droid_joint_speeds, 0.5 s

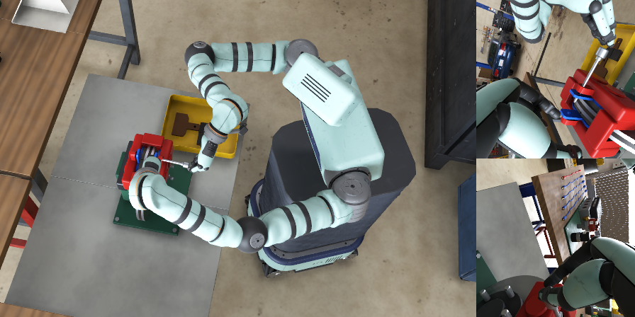R joints 100 36 -48 115 94 -111 52, 502 34 301, 46 -20 -86, 40 92 1, 0, tips 13 32 105, 14 46 106, 5 36 62. L joints 106 37 -31 51 144 -122 -36, 636 71 375, 31 -19 -93, 44 90 -4, 25, tips 13 -13 105, 13 -65 105, 5 -36 62. Torso joints 139. Base. Camera 622 639 1628, -17 -41 -90, -97 24 7

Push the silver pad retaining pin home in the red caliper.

[-0.07, 0.02, 0.05, -0.10, -0.05, 0.07, -0.19, 1.00, 0.006, 0.045, -0.021, 0.008, -0.044, -0.023, 0.000, 0.000, -0.005, 0.01, -0.01, 0.00, -0.03, 0.00, 0.00, -0.01, 0.69, 0.000, 0.000, 0.000, 0.000, 0.000, 0.000, 0.000, 0.000, 0.000, 0.000, 0.000, 0.000, 0.000]
